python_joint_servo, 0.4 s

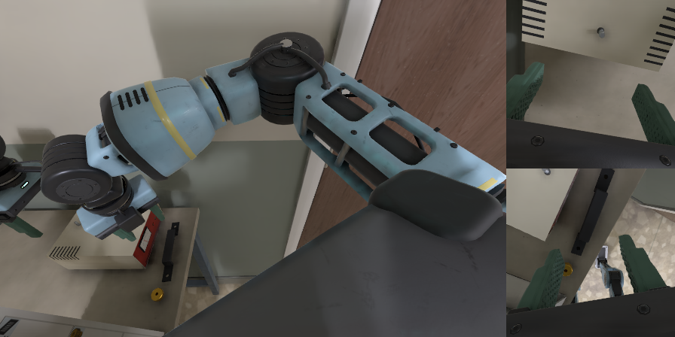R joints 117 2 -106 91 94 -79 76, 435 42 168, 14 -8 -99, 19 -98 11, 56. L joints 103 28 -95 60 92 -85 -88, 608 242 139, -1 -1 -100, -87 50 0, 90. Torso joints 489. Base. Camera 120 -42 566, 61 -36 -70, -51 -86 0
right.servo_j([2.041, 0.038, -1.844, 1.597, 1.639, -1.383, 1.334])
right.gripper.move(0.056)
left.servo_j([1.802, 0.487, -1.656, 1.053, 1.612, -1.486, -1.531])
left.gripper.move(0.090)
torso.move(0.489)
base.move(0.000, 0.000, 0.000)

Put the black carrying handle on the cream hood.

right.servo_j([1.940, 0.037, -1.914, 1.662, 1.571, -1.274, 1.974])
left.servo_j([1.799, 0.487, -1.657, 1.052, 1.612, -1.485, -1.531])
